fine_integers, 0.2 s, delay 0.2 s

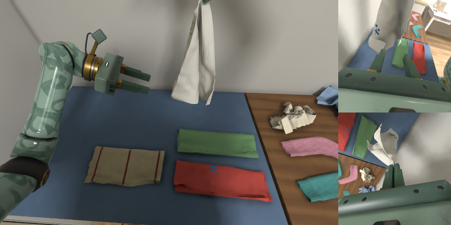R 534 -70 1203, 26 -3 -97, 74 65 18, 2. L 508 69 997, 1 -93 -38, -100 -1 1, 44. Base. Head 0 52. Camera 172 0 1292, 62 0 -79, 0 -100 0
53357,-7013,120277,12166,26208,1234,232,50826,6887,99696,15031,-14768,9985,4392,0,0,0,16,9071

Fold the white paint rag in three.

53378,-7006,120293,12159,26212,1234,412,50123,4103,99102,14563,-14926,9898,3592,1,4,3,16,9082
